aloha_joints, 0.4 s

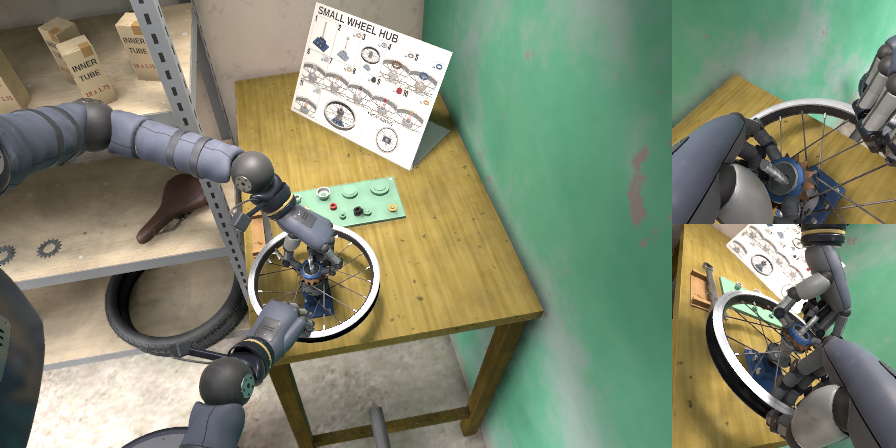R joints 26 12 -69 99 12 -42 19, 410 161 78, 19 28 -94, 51 79 34, 9, tips 15 33 124, 21 57 126, 5 58 125, -12 59 122, -28 54 109. L joints 14 58 -34 106 65 -46 5, 475 259 95, -9 -20 -98, -90 43 -1, 22, tips 17 -20 107, 17 -71 108, 6 -44 68, -10 -40 60, -21 -39 55. Torso joints 778. Base. Camera 475 -289 897, 6 63 -77, 98 -17 -6
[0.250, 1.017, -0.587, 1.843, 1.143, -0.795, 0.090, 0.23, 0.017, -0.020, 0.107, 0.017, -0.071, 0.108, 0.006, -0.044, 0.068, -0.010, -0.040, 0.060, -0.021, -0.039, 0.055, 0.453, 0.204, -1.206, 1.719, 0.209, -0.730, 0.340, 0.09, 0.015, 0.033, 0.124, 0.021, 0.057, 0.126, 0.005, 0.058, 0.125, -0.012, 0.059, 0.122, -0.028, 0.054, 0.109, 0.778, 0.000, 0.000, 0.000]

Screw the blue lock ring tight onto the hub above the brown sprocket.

[0.549, 0.910, -0.742, 1.497, 1.690, -1.181, -0.902, 0.08, 0.018, -0.036, 0.102, 0.019, -0.055, 0.101, 0.006, -0.044, 0.064, -0.010, -0.041, 0.057, -0.021, -0.040, 0.052, 0.452, 0.202, -1.205, 1.714, 0.209, -0.728, 0.341, 0.00, 0.016, 0.054, 0.116, 0.020, 0.045, 0.122, 0.004, 0.052, 0.122, -0.012, 0.055, 0.120, -0.028, 0.054, 0.109, 0.778, 0.000, 0.000, 0.000]
